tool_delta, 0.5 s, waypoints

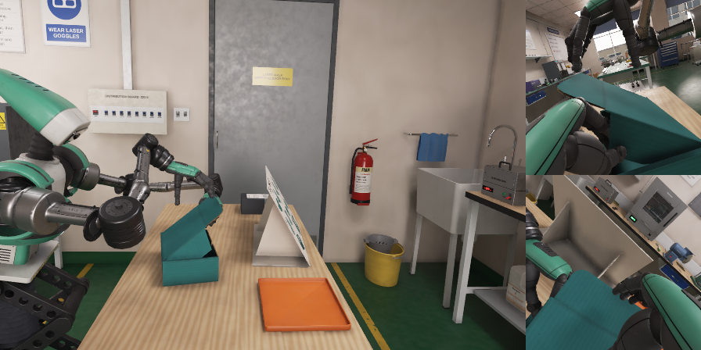R -211 322 1200, 21 98 6, 95 -22 24, 93, tips 15 -8 124, 21 101 126, 4 101 125, -13 102 121, -28 101 104. L -210 434 1283, -27 78 -56, -32 48 82, 0, tips 18 -39 124, 22 -54 127, 5 -52 125, -12 -43 120, -27 -49 109. Base. Camera 546, 1 20 98, 100 -3 0

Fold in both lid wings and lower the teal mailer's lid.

R503496526501499502499t500500500m500500500r500500500l500500500 L496501502500498501501t500502500i500498500m500498500r500498500l500498500 B500500500
